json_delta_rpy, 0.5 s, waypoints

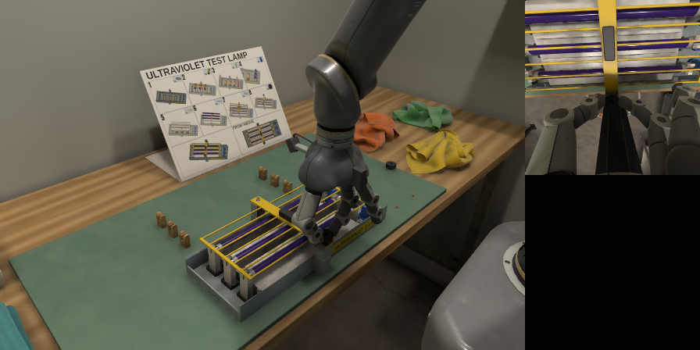R 403 -13 111, -1 -2 -100, -15 -99 2, 21, tips 0 -24 176, 30 106 172, 0 20 177, -30 103 173. Base. Camera 82 494 565, 60 -63 -50, -72 -69 1

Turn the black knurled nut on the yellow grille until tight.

{"arm": {"position": {"x": -1.4, "y": 0.5, "z": 0.6}, "rotation": {"roll": -0.3, "pitch": -0.4, "yaw": -58.0}, "grip": 0.04, "thumb": {"thumb_x": 0.0, "thumb_y": 12.0, "thumb_z": -4.0}, "index": {"index_x": 0.0, "index_y": -8.0, "index_z": 3.9}, "middle": {"middle_x": 0.0, "middle_y": -13.7, "middle_z": -4.8}, "ring": {"ring_x": 0.0, "ring_y": -4.5, "ring_z": 2.2}}}
